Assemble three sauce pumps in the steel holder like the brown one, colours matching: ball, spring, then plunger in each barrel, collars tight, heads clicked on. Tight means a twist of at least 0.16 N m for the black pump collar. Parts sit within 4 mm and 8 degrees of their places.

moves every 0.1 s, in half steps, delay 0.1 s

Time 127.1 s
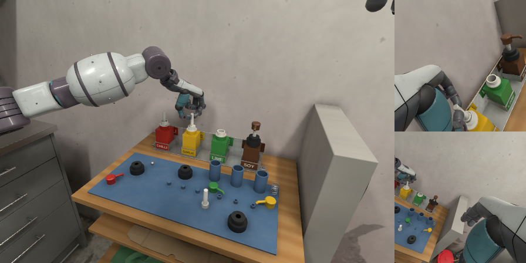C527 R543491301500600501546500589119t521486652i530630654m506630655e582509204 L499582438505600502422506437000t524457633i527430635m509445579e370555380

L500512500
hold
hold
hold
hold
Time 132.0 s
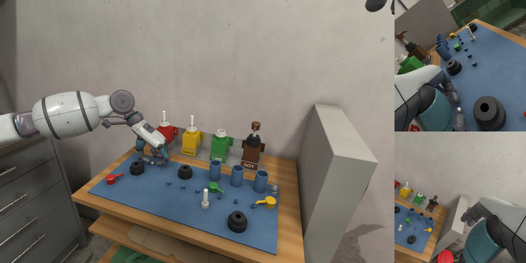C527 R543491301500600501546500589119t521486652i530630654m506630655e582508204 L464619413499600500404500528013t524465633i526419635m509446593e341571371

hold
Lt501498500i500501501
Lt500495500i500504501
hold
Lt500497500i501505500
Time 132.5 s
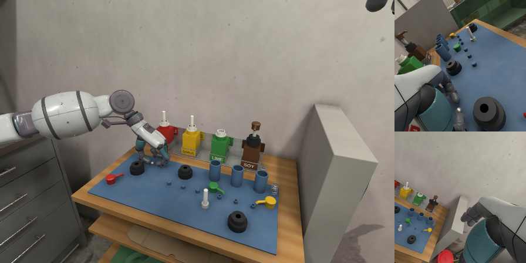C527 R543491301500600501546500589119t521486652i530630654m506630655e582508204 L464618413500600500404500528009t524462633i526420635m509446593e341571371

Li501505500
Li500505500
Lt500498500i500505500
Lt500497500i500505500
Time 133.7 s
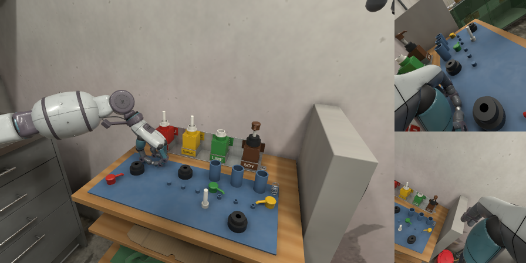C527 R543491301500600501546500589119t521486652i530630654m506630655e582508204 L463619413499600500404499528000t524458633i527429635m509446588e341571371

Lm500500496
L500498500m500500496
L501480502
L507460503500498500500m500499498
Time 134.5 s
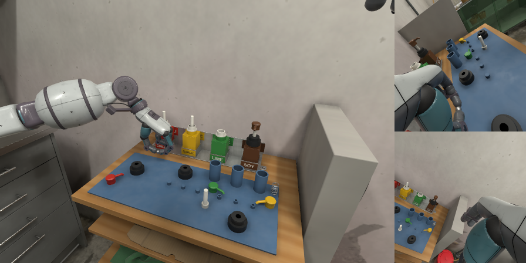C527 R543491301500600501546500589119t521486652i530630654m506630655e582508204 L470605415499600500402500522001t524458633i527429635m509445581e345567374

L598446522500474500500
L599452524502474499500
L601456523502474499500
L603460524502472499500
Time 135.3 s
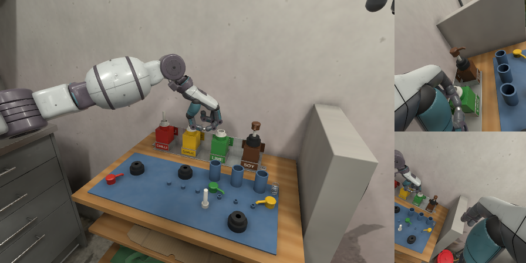C527 R543491301500600500546500589119t521486652i530630654m506630655e582508204 L513587424499600498401499484001t524458633i527429635m509445581e383555380

L570506516503482498500
L544518511503488498500
L518518506
L504508502502498499500
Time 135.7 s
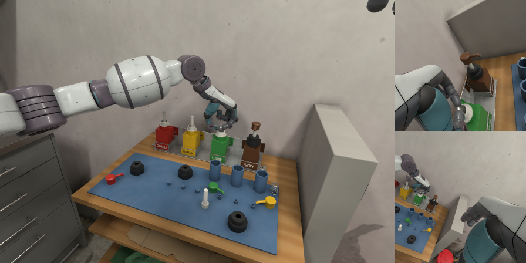C527 R543491301500600501546500589119t521486652i530630654m506630655e582508204 L526588427499600499404499472001t524458633i527429635m509445581e398552378

hold
hold
Lt500498499
Lt500499500i500501500
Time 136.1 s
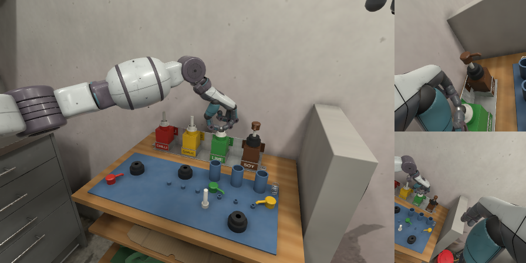C527 R543491301500600501546500589119t521486652i530630654m506630655e582508204 L526588427499600500404499472001t524458633i527429635m509445581e398552378

Lt500501500i500499500
hold
L500500500t500501500i500499500
Lt500501500i500499500
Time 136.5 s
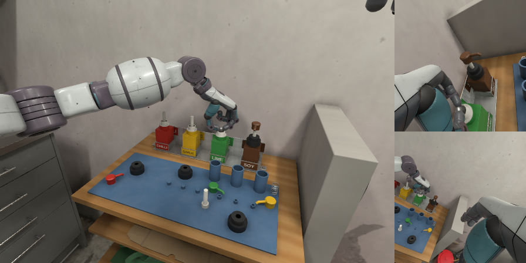C527 R543491301500600501546500589119t521486652i530630654m506630655e582508203 L526588427499600500404499472003t524459633i527427636m509445581e398552378

Lt500503500i499497500
Lt500504500i499494500m500500503
Lt500502500m500500507
Lm500501509
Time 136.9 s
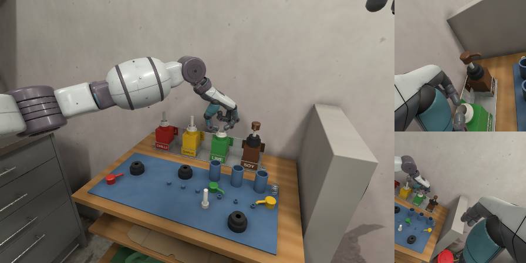C527 R543491301500600501546500589119t521486652i530630654m506630655e582508203 L526588427499600500404499472008t524462633i526423636m509445583e398552378

Lm500500507
Lm500500505
hold
hold
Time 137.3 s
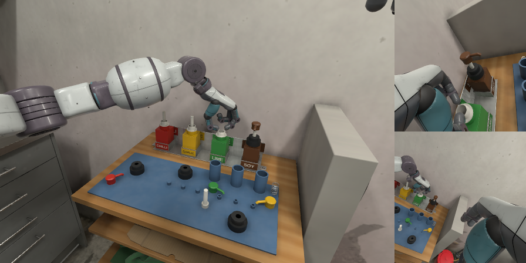C527 R543491301500600501546500589119t521486652i530630654m506630655e582508203 L526588427499600500404499472008t524462633i526421636m509446592e398552378

L506480491t500502500i500499500
L515458482t500505500i499495500
L529438463500498500500t500506500i499494499
L541438449500496500500e526466500
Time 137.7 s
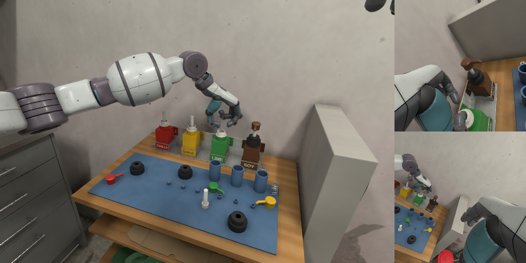C527 R543491301500600501546500589119t521486652i530630654m506630655e582508204 L528583425499600500404499472013t524465633i526418636m509446592e399550378

L554444434500494500500i500498500e531468497
L558460427500492500500e538478493
L562480420500492500500e542490488
L561498420500490500500e546496486
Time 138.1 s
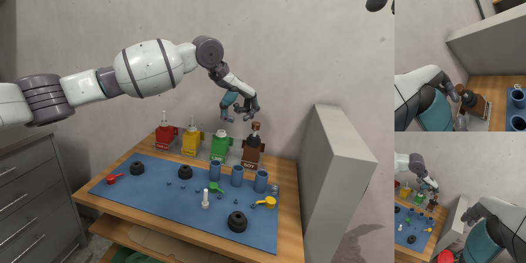C527 R543491301500600501546500589119t521486652i530630654m506630655e582508204 L539572411500600500406500467017t524468633i525415635m509446592e405545377

L563516422500488500500
L561530423500488500500
L557544425500488500500
L553554430500488500500
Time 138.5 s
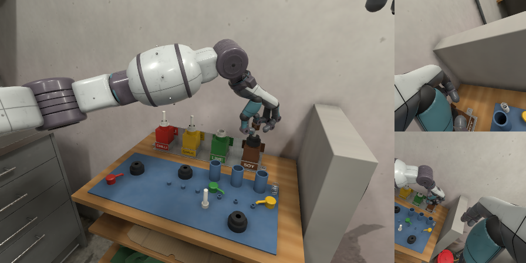C527 R543491301500600500546500589119t521486652i530630654m506630655e582508204 L552576394499600499409499459017t524468633i526415635m509446592e415546374

L549566438502490499500e538528477
L544574445502490499500e535530476
L536582455500492500500e528538476
L528586462500494500500e523542477
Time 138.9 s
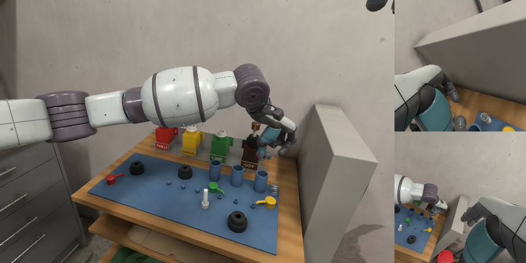C527 R543491301500600501546500589119t521486652i530630654m506630655e582508203 L562590381499600500412499452017t524468633i526415635m509446592e423551369

L517580478502496499500
L509564488502498499500
L500538496500498500500
L499512498
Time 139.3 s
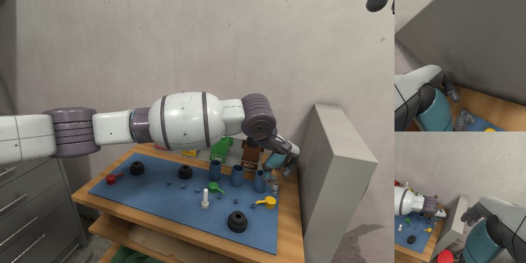C527 R543491301500600501546500589119t521486652i530630654m506630655e582508203 L565606377499600500413499450017t524468633i526415635m509446593e427560364

L500500500
hold
hold
hold
L498516501
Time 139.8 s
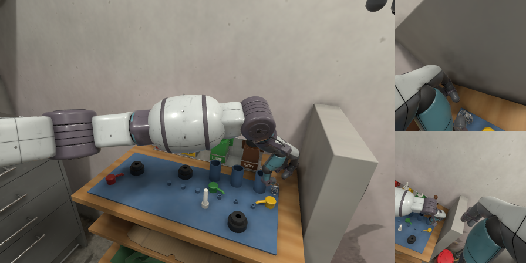C527 R543491301500600501546500589119t521486652i530630654m506630655e582508203 L565606377499600500414499450017t524468633i526415635m509446593e427561364

L497534502
L496540500
L498530501
L500516500
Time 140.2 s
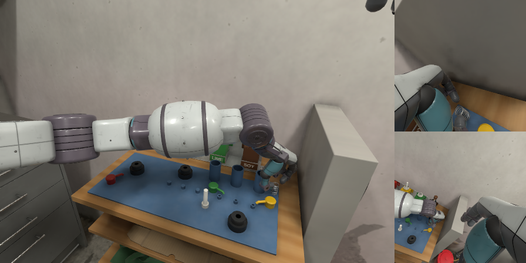C527 R543491301500600501546500589119t521486652i530630654m506630655e582508203 L564612377499600500414499450017t524468633i526415635m509446593e426564363

hold
hold
hold
Lt500498500i500502500
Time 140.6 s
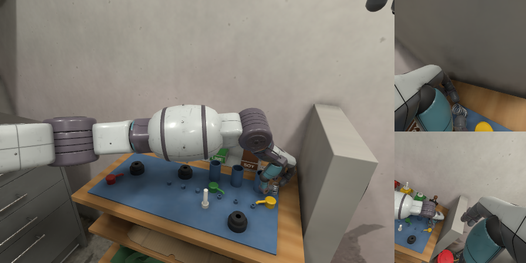C527 R543491301500600501546500589119t521486652i530630654m506630655e582508203 L564614377499600500414499450017t524468633i526415635m509446593e426565363

Lt500495500i500505500
hold
Li501505500
Li501505500
Lt500499500i501505500
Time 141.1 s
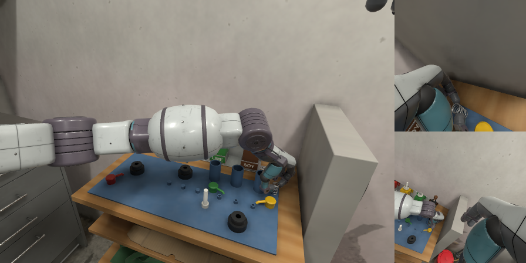C527 R543491301500600501546500589119t521486652i530630654m506630655e582508203 L564614377499600500414499450010t524463633i526421635m509446592e426565363

Lt500498500i500505500
Lt500497500i500505500
Lt500501499i500501499
Lt501499498i501502498m500500498
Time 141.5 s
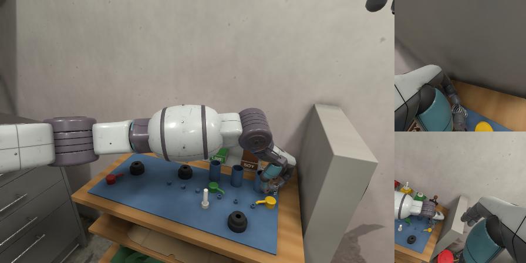C527 R543491301500600501546500589119t521486652i530630654m506630655e582508203 L564614377499600500414499450007t524462634i526426636m509446592e426565363

Lt501496497i501504497m500501496
hold
Lt500495499i500505499m500500496
Lt500495499m500500496
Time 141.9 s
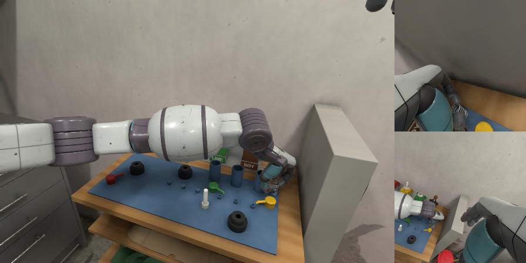C527 R543491301500600501546500589119t521486652i530630654m506630655e582508203 L564614377499600500414499450006t524462632i527426635m509447589e426565363

Lm500500496
Lt501494499i501506498m500500496
Lm500500496
L500496500
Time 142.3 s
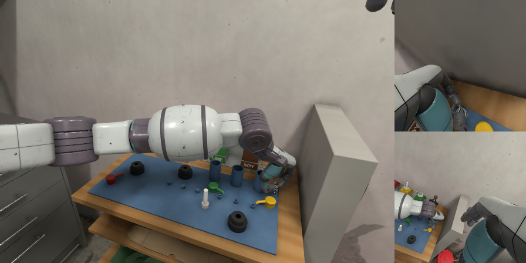C527 R543491301500600501546500589119t521486652i530630654m506630655e582508203 L564614377499600500414499450005t524462633i527427636m509446584e426565363

L498474501m500500497e498482508
L498448504e498470513
L493418511m500499498e496458516
L485404518500500500500e491454520
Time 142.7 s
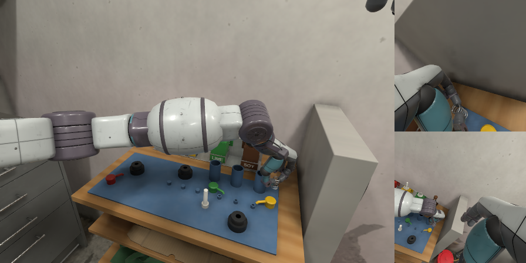C527 R543491301500600501546500589119t521486652i530630654m506630655e582508203 L564607377500600500414500450005t524462633i527427636m509446580e426562364

L475396532e480452524
L465406542500500500500i501506497m500499499e473454526
L457414559502498499500e463458527
L449426566e456464527
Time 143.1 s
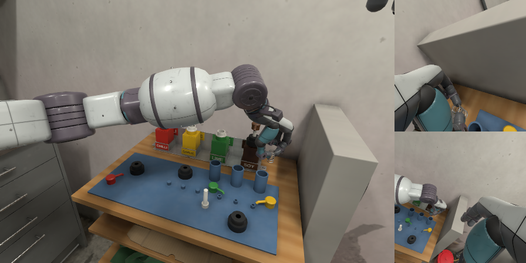C527 R543491301500600501546500589119t521486652i530630654m506630655e582508203 L558586385500600501414501449006t524462633i527427636m509445579e422552369

L443440575501500497500e449472528
L438450580
L434462585501498497500
L433474586
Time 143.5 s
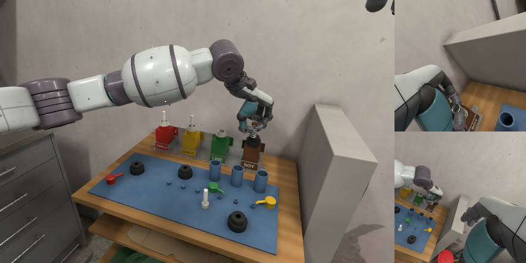C527 R543491301500600501546500589119t521486652i530630654m506630655e582509204 L546574401502600502414503449006t524462633i527427636m509444579e412546375

L431492587502498499500e443496518
L432504588e443500514
L439524580501500497500e448512511
L449542566501500497500e456522505
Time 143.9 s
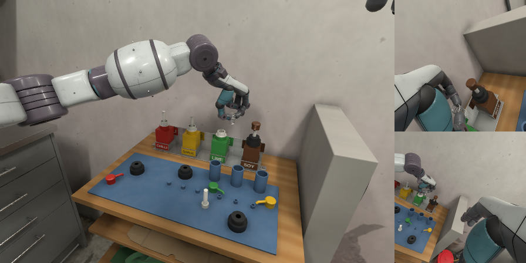C527 R543491301500600501546500589119t521486652i530630654m506630655e582509204 L532572419503600503415504448006t524462633i527427636m509444579e400545379

L468552543
L485544521
L498528504
L500510500
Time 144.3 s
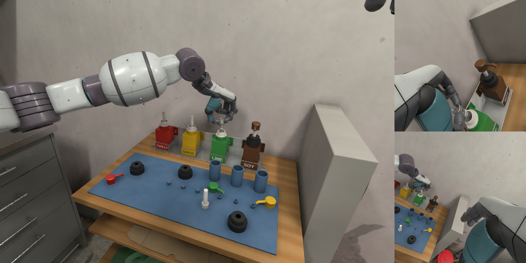C527 R543491301500600501546500589119t521486652i530630654m506630655e582508203 L526582427504600503415505448006t524462633i527427636m509444579e393550379

hold
hold
L502502499498500501500
L504504500497500502500
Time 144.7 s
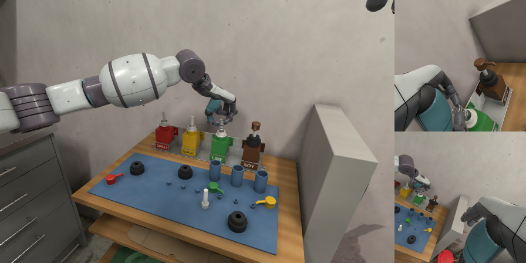C527 R543491301500600501546500589119t521486652i530630654m506630655e582508203 L526583427504600503415505448006t524462633i527427636m509444579e393551379

L504508500
L502510499
L500512500
L500512500
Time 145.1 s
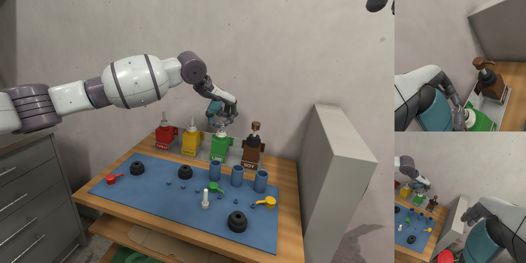C527 R543491301500600501546500589119t521486652i530630654m506630655e582508203 L527584427503600501415504448006t524462633i527427636m509444579e394551379

hold
L500504500
hold
hold
L500512500
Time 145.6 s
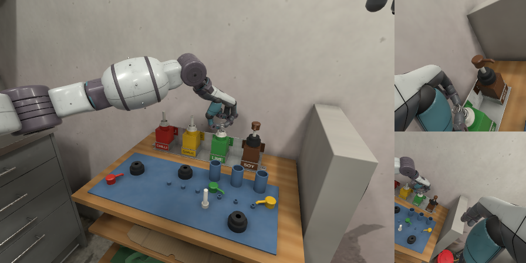C527 R543491301500600501546500589119t521486652i530630654m506630655e582508203 L527586427503600501415504448006t524462633i527427636m509444579e394552379

L500524500
L500520500
L500506500
hold
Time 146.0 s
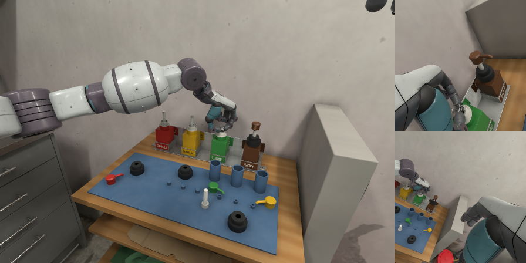C527 R543491301500600501546500589119t521486652i530630654m506630655e582508203 L527589427503600501415504448006t524462633i527427635m509444579e394554378

hold
Lt500497499i500503499
Lt500499500i500501500
Lt500501500i500499500
hold
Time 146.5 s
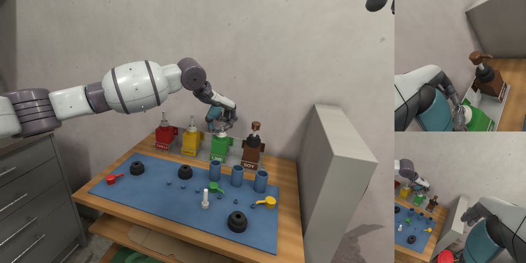C527 R543491301500600501546500589119t521486652i530630654m506630655e582508203 L527589427503600501415504448007t524462634i527426636m509444579e394554378

Lt500501499i500499499
Lt500501500i500499500
Lt500505500i499495500m500500501
Lt501506500i499492499m500501506
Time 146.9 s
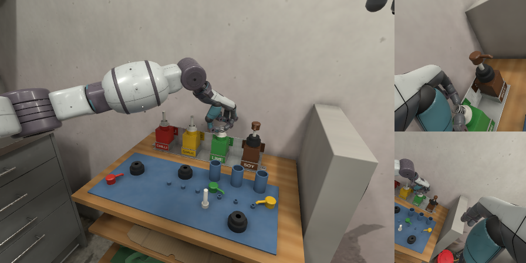C527 R543491301500600501546500589119t521486652i530630654m506630655e582508203 L527589427503600501415504448009t524464633i526424636m509444579e394554378

Lt500503500i499494499m500502509
Lt501499500i500497500m500502509
Lt500497500m500500507
Lm500499505
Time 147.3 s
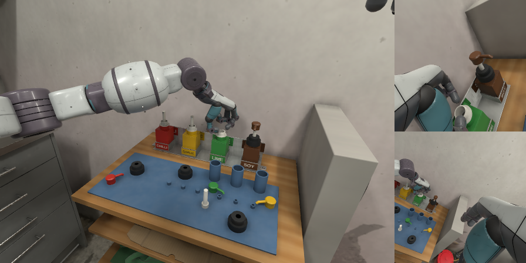C527 R543491301500600501546500589119t521486652i530630654m506630655e582508203 L527589427503600501415504448015t524467633i526418635m509447588e394554378

hold
hold
L495486484m500500501
L490472464
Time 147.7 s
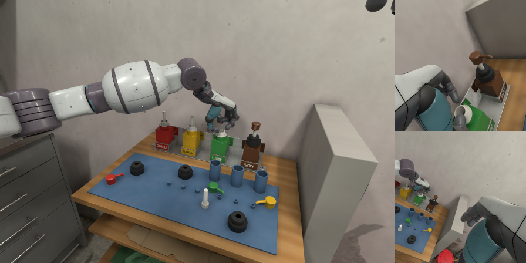C527 R543491301500600501546500589119t521486652i530630654m506630655e582508203 L527589426503600501415504448014t524466633i526417635m509446592e394554378

L483474433498502501500e465494507
L474488408e458502507
L470500394499504503500e455512504
L471508391e461516501
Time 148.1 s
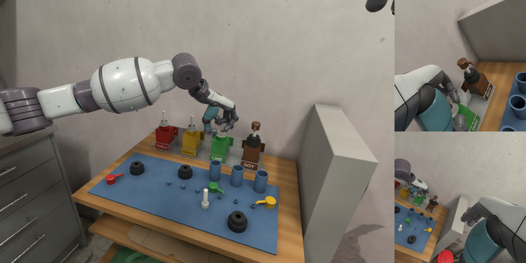C527 R543491301500600501546500589119t521486652i530630654m506630655e582508204 L522584411503600501414503449014t524466633i526417635m509446593e388553380

L473514390498504504500
L471518391
L472522393498504504500
L471526396e479520496
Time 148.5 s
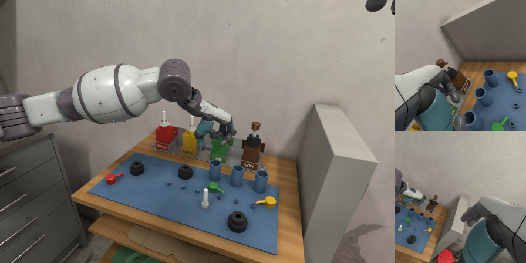C527 R543491301500600501546500589119t521486652i530630654m506630655e582508203 L516587388502600502413503451014t524466633i526417635m509446593e380557379

L471532396498502504500e484520496
L475538401498502504500e489524493
L481546423498504504500e492528491
L487548447e492528491
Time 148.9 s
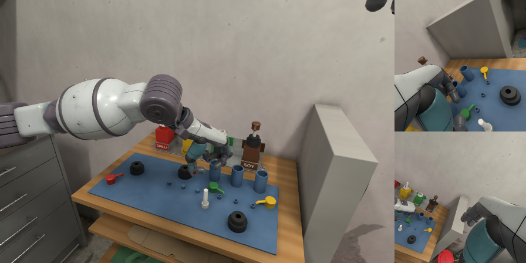C527 R543491301500600501546500589119t521486652i530630654m506630655e582508204 L510594368501600501412501452014t524466633i526418635m509446593e376562378

L492532472
L496512490
L500500500498500501500
hold
